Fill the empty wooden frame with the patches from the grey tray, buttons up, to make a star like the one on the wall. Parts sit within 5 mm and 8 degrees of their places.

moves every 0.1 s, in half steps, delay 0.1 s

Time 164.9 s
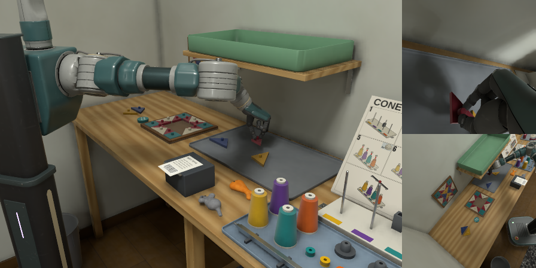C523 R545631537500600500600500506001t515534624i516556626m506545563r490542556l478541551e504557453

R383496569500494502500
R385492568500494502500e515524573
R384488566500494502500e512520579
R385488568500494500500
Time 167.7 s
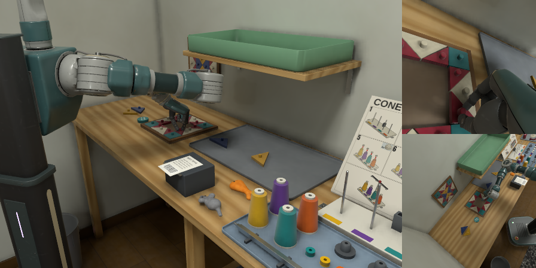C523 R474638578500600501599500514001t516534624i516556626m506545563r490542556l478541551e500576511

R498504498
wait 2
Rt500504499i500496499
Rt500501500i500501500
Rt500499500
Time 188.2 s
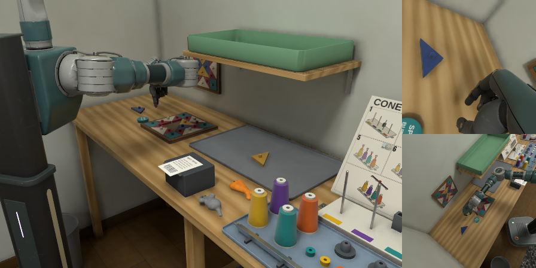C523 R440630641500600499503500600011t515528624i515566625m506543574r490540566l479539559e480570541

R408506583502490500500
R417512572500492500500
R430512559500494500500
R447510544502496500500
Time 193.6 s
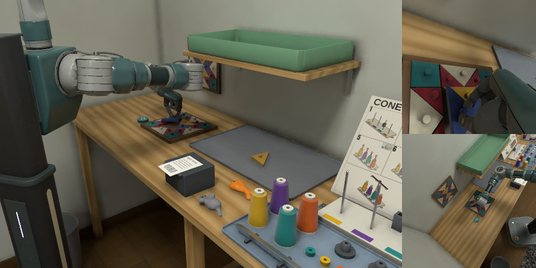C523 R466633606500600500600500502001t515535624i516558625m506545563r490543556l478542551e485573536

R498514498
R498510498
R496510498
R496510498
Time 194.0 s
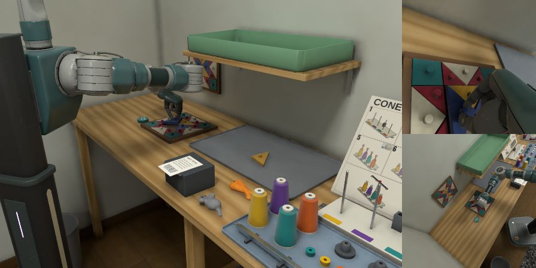C523 R466636606500600500600500502001t515535624i516558625m506545563r490543556l478542551e484574536

R496508498
R496506500
R494504502
R494504502
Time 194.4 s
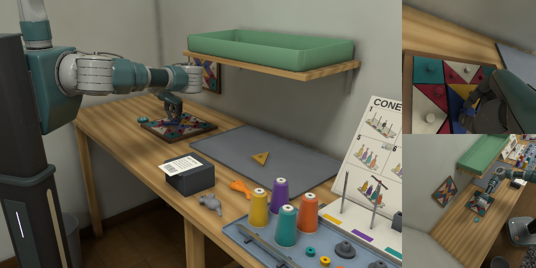C523 R466638606500600500600500502001t515535624i516558625m506545563r490543556l478542551e484575536

R496504500
R498504498t501505499i500496499
Rt501503499i500497499m500500502r500500501l501499501
Rm500500503r500499502l501499502
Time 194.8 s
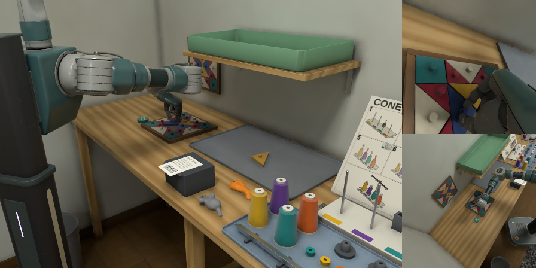C523 R466639607500600500600500502001t515535624i516558625m506545563r490543556l478542551e484576536

Rm500499503r500499503l501499503
Rm500500503
Rt500502500i500499500m500500501r500500501l500500501
Rt500501500i500500501m500501498r500500498l500500498
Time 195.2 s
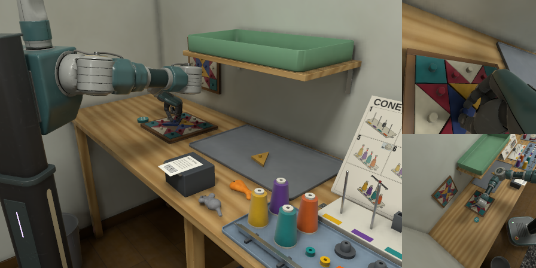C523 R466639607500600500600500502001t515535624i516559625m506544566r490542559l478541554e484576536

Rt500499500i500501500m500500498l500500498
Rt500498500i500502500
Rt500497500i500503499
Rt500497500i499503500r500501500
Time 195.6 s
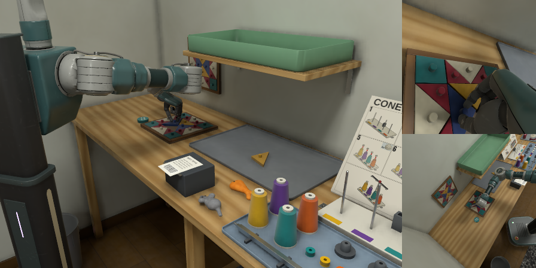C523 R466639607500600500600500502003t515534624i516560626m506544565r490542558l478541552e484576536

Rt500496500i499504500m500500502r500500502l500500502
Rm500498504r500499504l501499504
Ri500503500m500497505l500499503
Rt500499500m500498504l501498503
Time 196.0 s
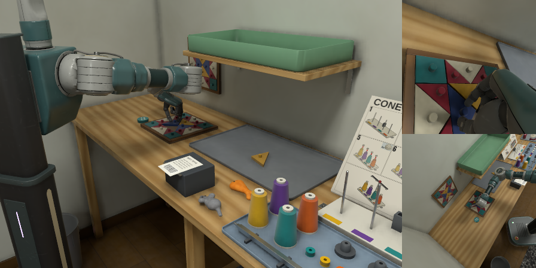C523 R466639607500600500600500502009t515529624i515564625m506544567r490541559l478540554e484576536

R498490496500498500500m500500502r500500502l501499503
R502472494500496500500t500499500m500500502r500500502e510484495
R516456477500486500500m500501502r500500502e532474472
R539452451500470498500r500500502l500500501e561466433
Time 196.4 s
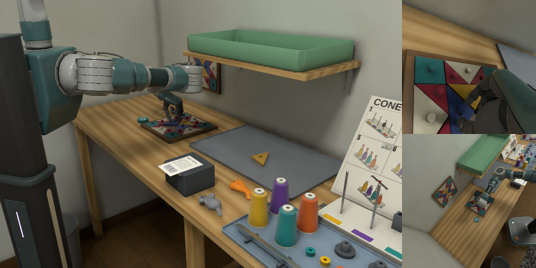C523 R466637607500600500600500503010t515528624i515566625m506542571r490541563l479538558e484574536

R565462425500454498500r500500502l500500501e586468388
R581478406500442500500m500501502r500500502e592474351
R589492397500436500500l500501501e584478324
R591500393500432498500e564476309
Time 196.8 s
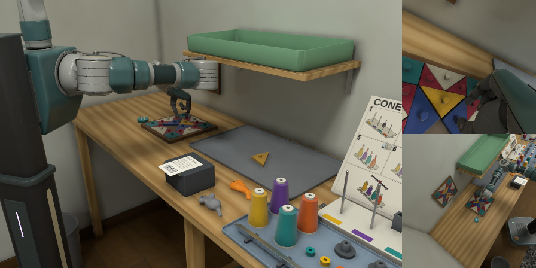C523 R478629594500600500595500531011t515528624i515566625m507543573r490541565l479538559e499567516

R591500393500432498500e540474307
R591500393500432498500e518472306
R589500395500434500500
R585500400500436500500
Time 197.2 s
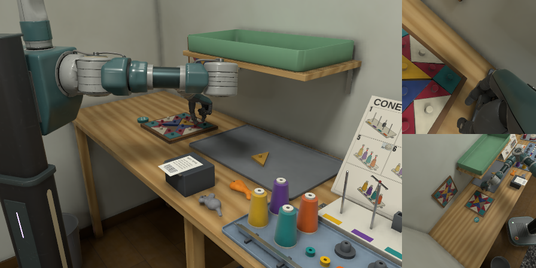C523 R496629573500600500570500571011t515528624i515566625m507543574r490541566l478539560e508562478

R581500406500440500500
R572504419500446498500
R563508427500452498500
R557508434500456498500
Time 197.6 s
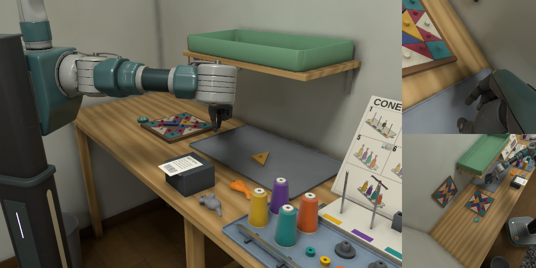C523 R513629554499600500536501593011t515528624i515566625m507543574r490541566l478539560e503558450

R557508432500456500500
R557506432500456500500
R557504430500454500500
R561502423500448498500
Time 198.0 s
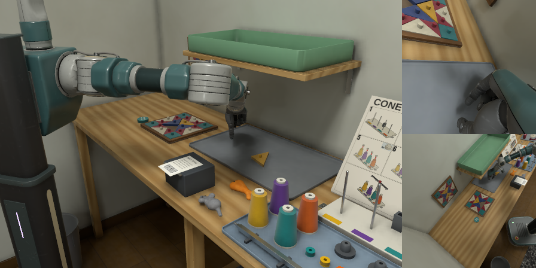C523 R525631540500600500507500600011t515528624i515566625m507543574r490541566l478539560e499556441

R568500415500444500500
R564500419500446500500
R555502432500452500500
R538504449500464500500
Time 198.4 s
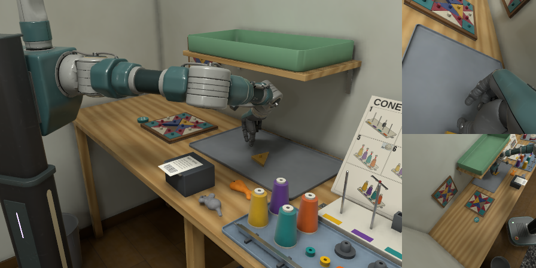C523 R539631524499600500472500596011t515528624i515566625m507543574r490541566l478539560e499557440

R525504464500474500500
R511502479
hold
hold
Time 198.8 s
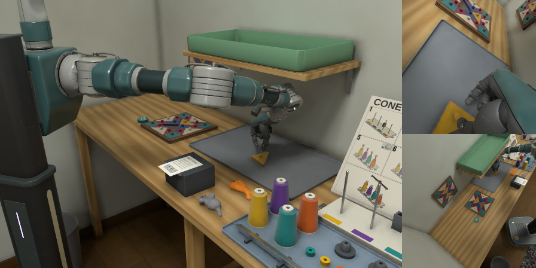C523 R546632517499600500454499589011t515528624i515566625m507543574r490541566l478539560e500558443

hold
hold
R496512502
R496524504
R496530504
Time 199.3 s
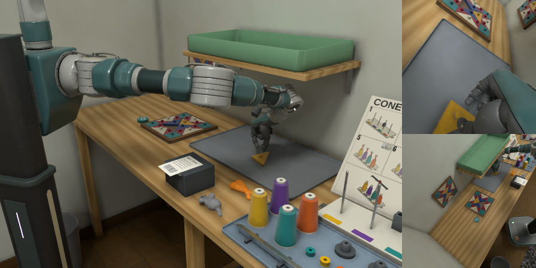C523 R546634517500600500454500589011t515528624i515566625m507543574r490541566l478539560e501558444

R496528500
R494522498
R494514498
R494506498
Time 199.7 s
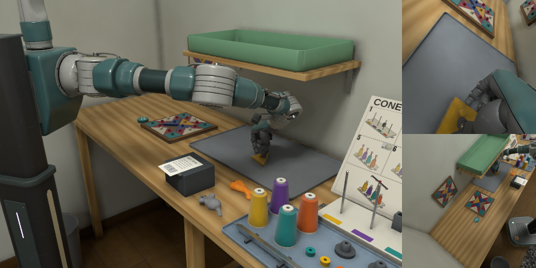C523 R547639517500600500454500589011t515528624i515566625m507543574r490541566l478539560e502558446

hold
hold
Rt500504500i500496500
hold
Ri500495500
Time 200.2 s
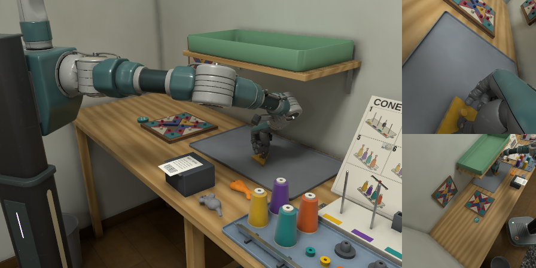C523 R547639517500600500454500589010t515529624i515564625m507543574r490541566l478539560e502558447

Rt500504500i499500500
Rt500501500i500497499
Rt501505499i501493498m500500498r500500499l501500499
R494490498t501506498i501492498m500500497r500500497l501500497
R490470503500502500500t501507498i501493498m500500497
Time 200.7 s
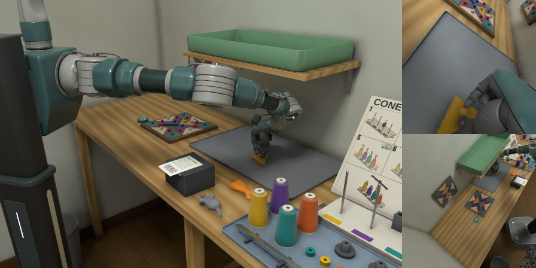C523 R547639517500600500454500589005t515532624i516561625m507543574r490541566l479539559e502558447

R475458516500514500500m500500497r500500497
R451458540500532500500t500501500i500499500m500500497r500500497l500500498e493500480
R432472557500548500500m500500497l500500498e492498478
R423484570500556500500r500501498l500501498e493494488
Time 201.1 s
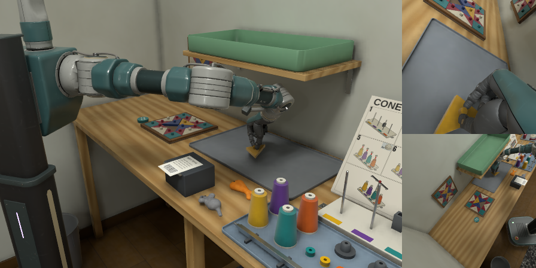C523 R541632522500600500467500594002t515534624i516558625m507543569r490541562l479539556e500558442

R421494572500558500500t500502500i500498500e500486504
R425494566502554500500t500503499i500497499
R432492557502548502500t500504499m500501499
R438490553502544502500t501505499i501495499r500500499l500500499
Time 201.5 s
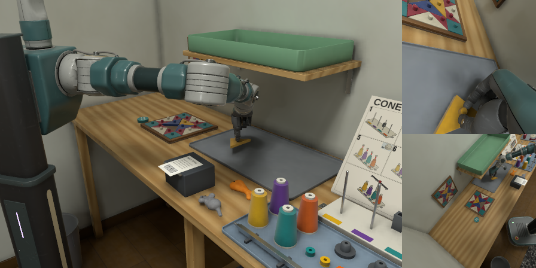C523 R528631535501600499500501600002t515534624i516558625m507543568r490541560l479540554e498555438

R438492555502544502500t501506498i501495498m500501498r500501498
R436492557502546500500i501494498m500500497l500501498
R436492555500546500500t500506498r500501498
R430494561500550500500i501494498m500500497r500501498l500501498
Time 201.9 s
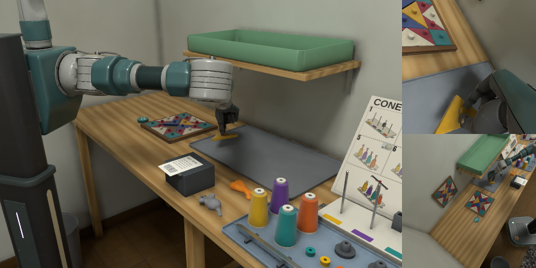C523 R515629547500600500533500594001t515535624i516558624m507544565r490542558l478541553e500554443

R421498572500558502500
R412500581502566500500r499501498
R406500587502570500500
R402500589500572500500
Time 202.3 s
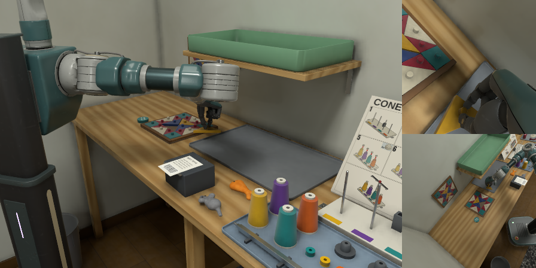C523 R499628562500600500568500574001t515535623i516557624m507545563r490543556l478542551e506559461

R400500589500574502500e488542701
R400502587500574502500
R404504585500572500500
R409510577498566500500
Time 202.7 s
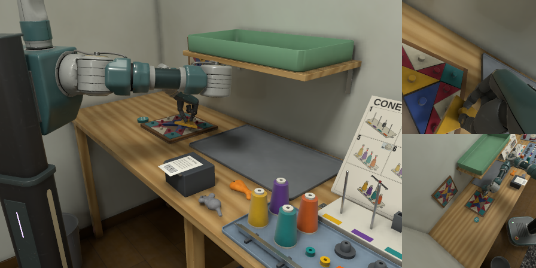C523 R481628580500600501595500532001t515535623i516557624m507545563r489543556l478542551e505568499

R421514566498556502500e429520631
R437514551498544502500e441494599
R456508535500532500500e457482567
R471506520500520500500e473490538
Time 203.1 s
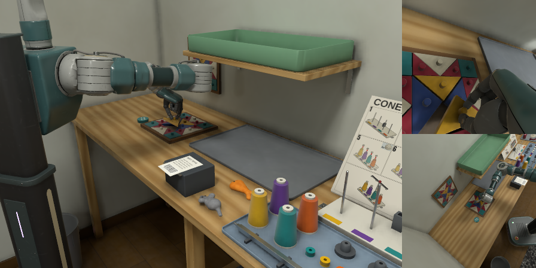C523 R466631593500600500600500496001t515535623i516557624m507545563r489543556l478542551e492572527

R487502509t501505499i501495499e489496515
Rt500502500i500498500m500500501r500499501e498500502
R498500498m500500503r500499502l501499502
Rr500499503
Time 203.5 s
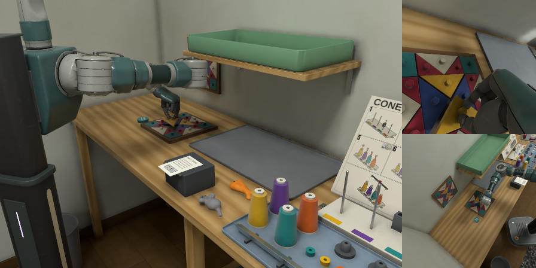C523 R464631595500600500599500490002t515534624i516558625m507544563r490543556l478542551e488570533

Rt500503499i500496499m500500503r500499503l501499503
R496506496498498498500
R498512496e500494502
R498518496498498498500e498492504
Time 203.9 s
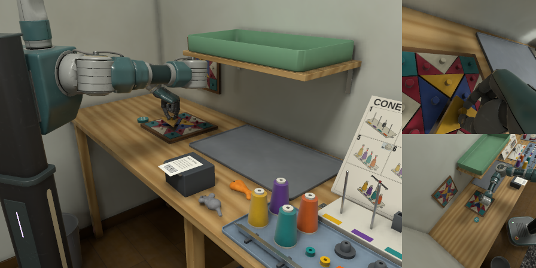C523 R464632595500600499600500491002t515534624i516558625m507544567r490541560l479540554e488570533

R498516498e500490502
R496516496
R496512498
R496512498m499499501
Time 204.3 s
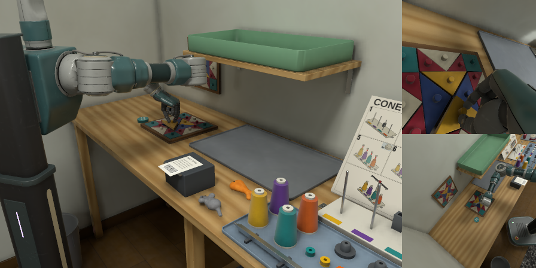C523 R464635594501600499600499491002t515534624i516558625m507544567r490541560l479540555e488568534

R498512498
R498510498
R498508498
R496508498
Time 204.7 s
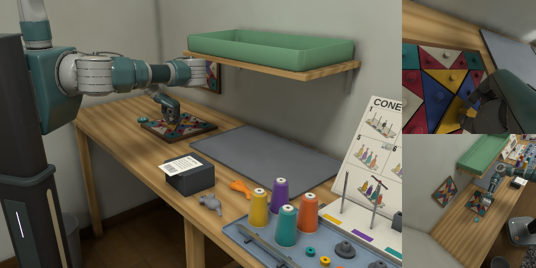C523 R464637595501600499600499491002t515534624i516558625m506543568r490541560l479540554e487569534

R496510498
hold
R498502498
hold
